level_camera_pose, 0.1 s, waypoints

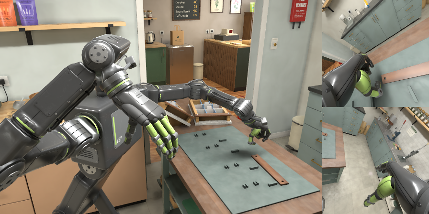R -34 290 511, 0 100 1, 92 0 -40, 96, tips 15 -12 123, 21 106 124, 4 106 125, -13 107 122, -28 104 102. L 441 602 1041, 0 100 0, -90 0 -45, 29, tips 16 -16 107, 16 -78 107, 6 -44 74, -10 -41 66, -21 -39 59. Base. Camera 687, -1 36 93, 100 3 0
R492573378500600501592500460096t500500500i500500500m500500500r500500500l500500500 L610650510500600500410500455029t500500500i500500500m500500500r500500500l500500500 B500500500

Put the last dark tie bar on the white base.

R492573378500600500592500460096 L615658490500600500405500468030t500501500i499500500r500500499
